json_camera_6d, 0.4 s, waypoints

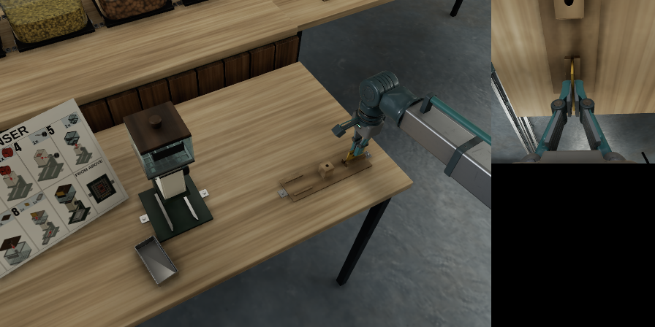R 316 -41 1185, -2 61 79, -47 -70 53, 2. Base. Camera 1750, 1 -61 -79
{"arm": {"position": [0.316, -0.041, 1.185], "rotation": [-0.882, 0.364, -0.299, -0.471, -0.705, 0.531], "gripper": 0.002}, "base": [0.000, 0.000, 0.000]}

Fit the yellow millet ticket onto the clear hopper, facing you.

{"arm": {"position": [0.310, -0.057, 1.157], "rotation": [-0.882, 0.364, -0.299, -0.471, -0.705, 0.530], "gripper": 0.000}, "base": [0.000, 0.000, 0.000]}
